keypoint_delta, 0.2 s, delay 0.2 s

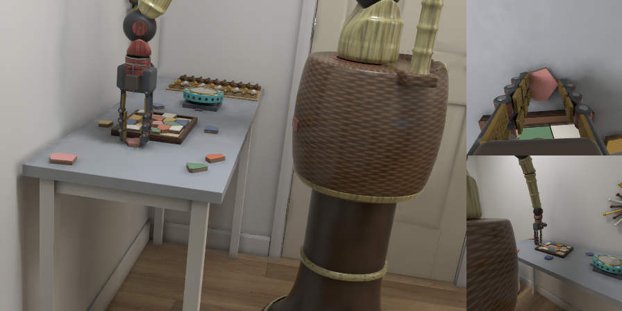R -216 429 1442, 0 100 0, -99 0 16, 43. Base. Camera 457, 3 30 95, 99 -10 0

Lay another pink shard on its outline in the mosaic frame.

R500460512494500496505500505 B500500500
